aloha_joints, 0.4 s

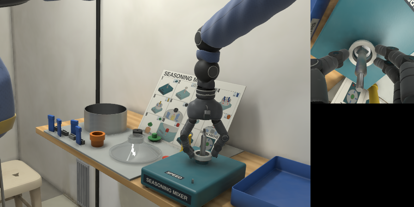R joints 102 57 -124 109 -67 -3 29, 677 -426 105, 1 -3 -100, -36 93 -3, 52, tips 0 -39 176, 15 36 178, -15 36 178. Torso joints 841. Base. Camera -327 -744 523, 87 43 -25, 46 -89 5
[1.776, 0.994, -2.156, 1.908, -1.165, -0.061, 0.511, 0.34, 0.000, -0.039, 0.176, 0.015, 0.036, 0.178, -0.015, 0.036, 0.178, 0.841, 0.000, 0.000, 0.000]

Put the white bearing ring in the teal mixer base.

[1.760, 0.992, -2.157, 1.901, -1.153, -0.070, 0.507, 0.25, 0.000, -0.031, 0.175, 0.015, 0.029, 0.177, -0.015, 0.029, 0.177, 0.841, 0.000, 0.000, 0.000]
